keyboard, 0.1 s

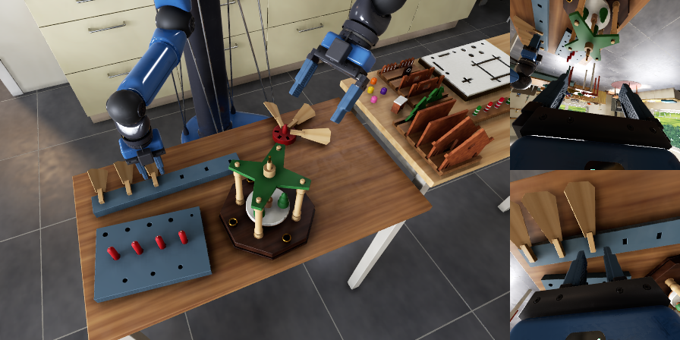R -278 707 543, 0 100 1, 92 -1 38, 33. L 116 437 500, -50 72 -47, 69 0 -73, 94. Base. Camera 1512, -1 79 61, 100 1 0

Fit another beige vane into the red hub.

-
